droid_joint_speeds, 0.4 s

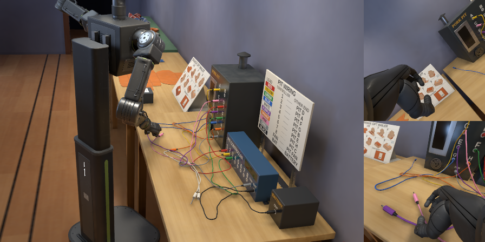R joints -42 19 -35 109 -60 -35 113, 203 -71 42, 23 45 -86, 89 -45 0, 13, tips 14 22 91, 14 58 92, 6 36 62, -8 34 56, -18 33 51. L joints 24 107 -53 135 21 -6 63, 400 299 353, 29 -17 -94, -82 47 -34, 13, tips 14 -22 90, 14 -58 92, 5 -37 62, -8 -34 55, -18 -33 50. Torso joints 931. Base. Camera -1005 -1518 994, 64 65 -42, 73 -68 5

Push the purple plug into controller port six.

[0.16, -0.36, -0.10, -0.27, -0.18, -0.14, 0.04, 0.84, 0.000, 0.000, 0.000, 0.000, 0.000, 0.000, 0.000, 0.000, 0.000, 0.000, 0.000, 0.000, 0.000, 0.000, 0.000, 0.00, 0.00, 0.00, 0.00, 0.00, 0.00, 0.00, 0.83, 0.000, 0.000, 0.000, 0.000, 0.000, 0.000, 0.000, 0.000, 0.000, 0.000, 0.000, 0.000, 0.000, 0.000, 0.000, 0.000, 0.000, 0.000, 0.000]
